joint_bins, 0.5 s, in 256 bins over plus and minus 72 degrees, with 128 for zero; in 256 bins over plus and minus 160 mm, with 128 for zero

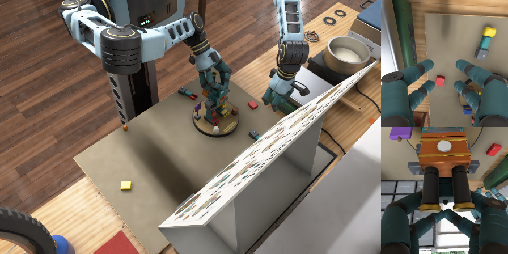R joints 106 11 -108 124 -126 85 -153, 420 28 1052, 67 5 -74, -5 100 3, 28, tips 18 -21 131, 19 23 131, -19 6 126, -19 -7 126. L joints 94 32 -104 78 -84 79 -44, 553 170 986, 0 0 -100, 3 -100 0, 31, tips 19 24 131, 19 -24 131, -19 -23 131, -19 23 131. Torso joints 766. Base. Camera 853 -526 1796, -42 40 -81, 67 74 2

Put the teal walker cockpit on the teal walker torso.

129 128 129 128 129 128 127 95 128 121 128 128 133 128 128 145 132 128 112 132 128 128 128 128 128 128 128 71 128 128 128 128 128 128 128 128 128 128 128 128 128 128 128 128
